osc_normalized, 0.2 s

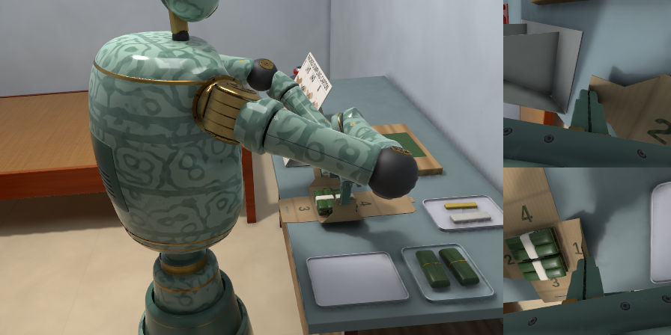R 380 -193 895, 4 9 -100, -43 -90 -10, 1. L 504 68 845, 32 67 -67, -29 -61 -74, 1. Base. Camera -337 -1071 1575, 41 79 -46, 87 -49 -6

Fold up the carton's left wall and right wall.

[0.000, 0.000, 0.000, 0.000, 0.000, 0.000, 1.00, -0.015, -0.026, 0.099, -0.171, 0.078, 0.003, 1.00, 0.000, 0.000, 0.000]
